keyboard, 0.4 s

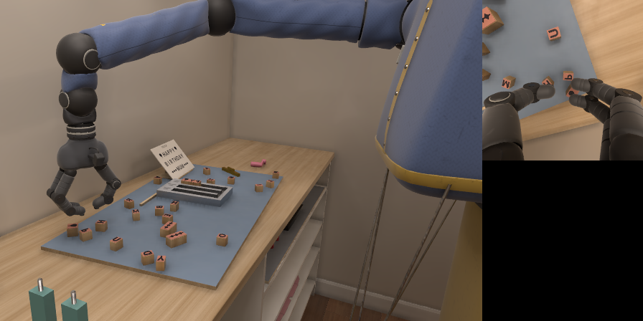R -349 373 807, 1 100 0, -72 1 -70, 24, tips 0 -24 159, 15 22 160, -15 22 161. Base. Camera 455, 1 28 96, 100 -5 0

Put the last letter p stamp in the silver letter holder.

> a6 f11 s8 e1
